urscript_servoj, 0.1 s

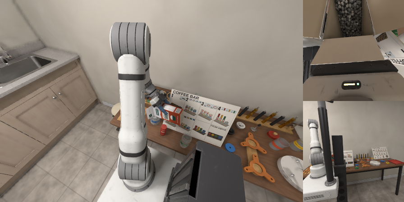R joints 69 23 126 -45 71 -29, 37 -360 211, -77 13 -63, -16 -99 -1, 51. Torso joints 476. Base. Head -66 47. Camera -44 77 757, 28 -62 -73, -91 -41 0
servoj([1.2066, 0.4085, 2.1919, -0.7907, 1.2335, -0.5068])
rq_move(136)
set_torso([0.476])
set_base([0.000, 0.000, 0.0000])
set_head([-1.1489, 0.8198])

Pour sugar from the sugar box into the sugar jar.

servoj([1.2038, 0.4095, 2.1905, -0.7923, 1.2411, -0.5047])
rq_move(146)
set_base([0.000, 0.000, 0.0006])
set_head([-1.1475, 0.8198])
